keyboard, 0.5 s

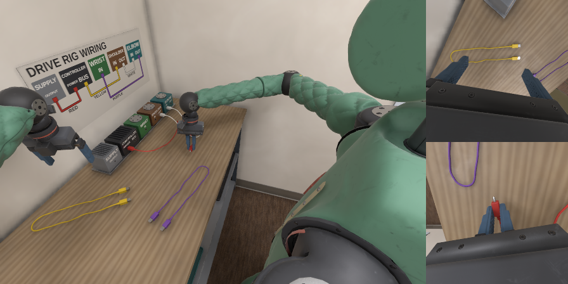R -101 604 695, -2 98 -21, -100 0 9, 13. L -439 433 439, -1 98 17, 100 0 9, 110. Base. Camera 1485, 0 64 77, 100 0 0

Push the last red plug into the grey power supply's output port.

R> a67 s66 e29 x13
